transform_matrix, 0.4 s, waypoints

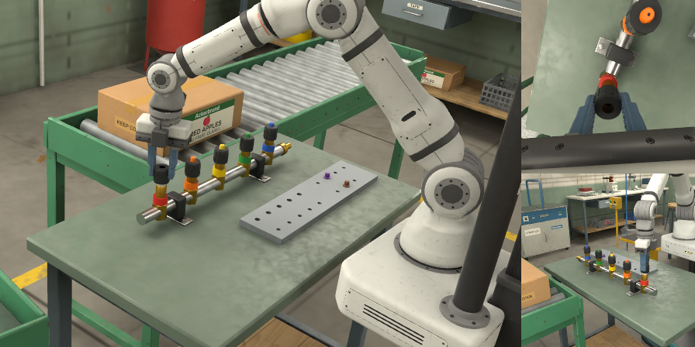R 608 238 139, -1 0 -100, -86 -51 1, 32. Base. Camera -378 1245 866, 52 -73 -45, -77 -63 12
matrix: 0.508 -0.861 -0.006 0.608 -0.861 -0.508 -0.004 0.238 0.000 0.008 -1.000 0.139; gripper: 0.032
base: 0.000 0.000 0.000

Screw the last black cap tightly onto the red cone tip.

matrix: 0.508 -0.861 -0.006 0.608 -0.861 -0.508 -0.004 0.238 0.000 0.007 -1.000 0.129; gripper: 0.020
